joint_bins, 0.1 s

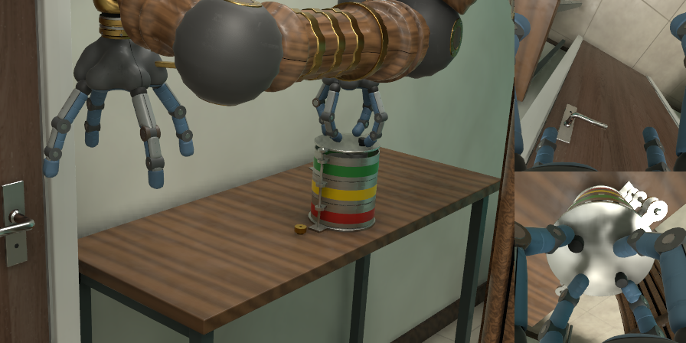R joints 60 96 -99 137 88 -80 -100, 478 -216 204, 0 0 -100, -100 5 0, 92, tips 0 -55 179, 35 0 174, 0 56 179, -35 0 174. L joints 100 93 -79 132 100 -96 16, 414 501 322, 0 0 -100, -96 29 0, 195, tips 0 110 179, 110 0 179, 0 -110 179, -110 0 179. Torso joints 406. Camera -506 1327 711, 59 -74 -32, -77 -63 4

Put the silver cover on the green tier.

128 127 126 128 126 128 128 100 128 128 128 128 128 128 128 128 128 128 128 128 128 128 128 128 128 128 128 255 128 128 128 128 128 128 128 128 128 128 128 128 128
